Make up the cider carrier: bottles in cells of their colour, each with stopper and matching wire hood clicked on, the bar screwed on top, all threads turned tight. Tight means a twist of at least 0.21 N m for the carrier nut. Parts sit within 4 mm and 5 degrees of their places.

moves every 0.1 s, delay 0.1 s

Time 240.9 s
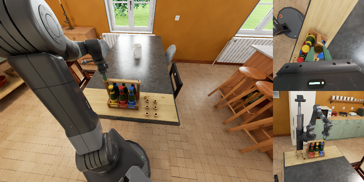C548 R441613379500600500474500597029e448512296 E451548

R498499499500555500500
R498499500500555500500
R498499500500555500500
R498499500501555501500
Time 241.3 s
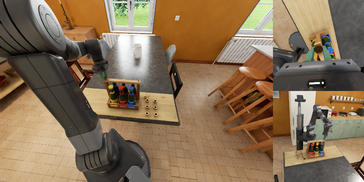C548 R441613379501600500554500584029e448513297 E451548

R498499501501555501500
R499499501500555500500
R499499501500555500500
R499499501501555500500
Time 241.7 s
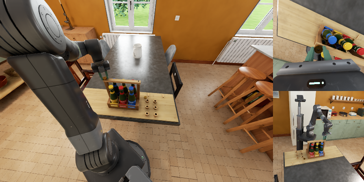C548 R441613379500600499596500526029e448513297 E451548

R499499501501555500500
R499499501501555500500
R500499501501555500500
R500499501501555500500
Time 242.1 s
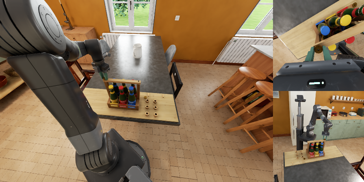C548 R440613378500600500578500437029e448512297 E451548

R500499501500555500500
R500499501500555500500
R501499500500555500500
R501498500500555500500
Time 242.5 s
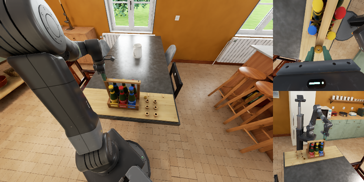C548 R440613379500600500516500401029e448513297 E451548

R501498500500555499500
R501498500500555500500
R501498499500555500500
R501498499500552500500
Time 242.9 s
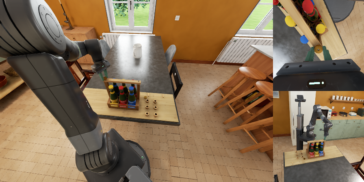C548 R440613379500600500430500429029e448513296 E451548

R500498499500532500500
R500498499500511500500
hold
hold
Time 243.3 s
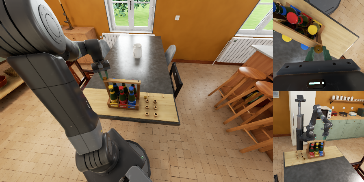C548 R440613379500600500412500452029e448513296 E451548

hold
hold
hold
R501497498
hold
hold
R500497498500500500511
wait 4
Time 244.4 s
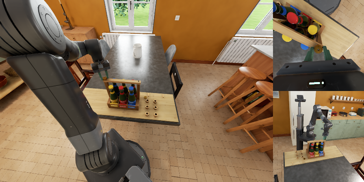C548 R440613379500600500412500452040e448512296 E451548

hold
R500500499500487500500
R500500499500465500500
R500500499500451500500
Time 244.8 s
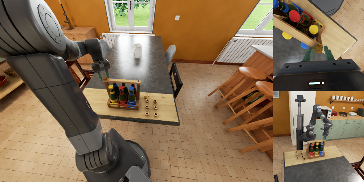C548 R440613379500600500427500432040e448512296 E451548

R500500499500446500500
R500499499500445500500
R500499499500445500500
R500499499500445500500
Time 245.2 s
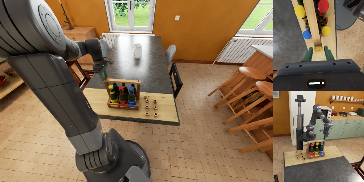C548 R440613379500600500501500400040e448512296 E451548

R500500499500445500500
R500500499500445500500
R500499499500445500500
R500499499501445500500
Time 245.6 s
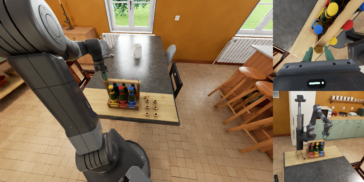C548 R440613379500600500568500426040e448513297 E451548

R500499498501445500500
R500499498500445500500
R500499499500445500500
R500500499500445500500
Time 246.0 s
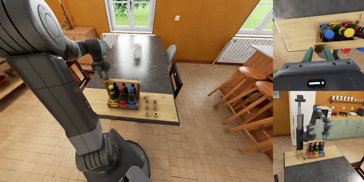C548 R441613379500600500600500501040e448512296 E451548

R500500499500445500500
R500500499500445499500
R500499499500445500500
R499499499500445500500
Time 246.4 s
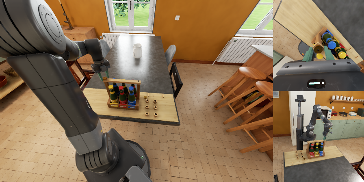C548 R441613379500600500558500582040e448513296 E451548

R500499499501445500500
R500499499501445500500
R500499499500445500500
R500500499500445500500
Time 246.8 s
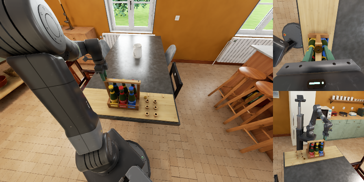C548 R440613379500600500478500598040e448512296 E451548

R500500499500445500500
R500499499501446500500
R499499499501446500500
R500499498500445500500
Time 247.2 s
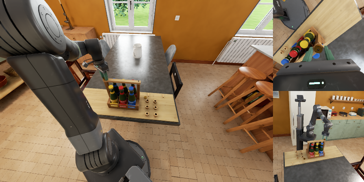C548 R440613379500600500419500559040e448512296 E451548

R500500498500445500500
R500500499500457500500
R500499499500479500500
hold
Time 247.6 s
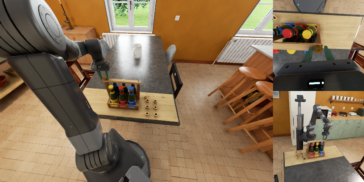C548 R440613379500600500400500493040e448512296 E451548

hold
R500499499501501500477
hold
R500500499500500500500
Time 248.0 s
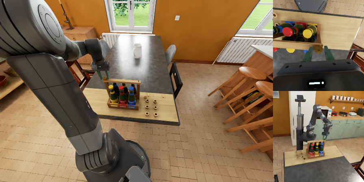C548 R441613379500600500400500492040e448512296 E451548

hold
hold
hold
hold
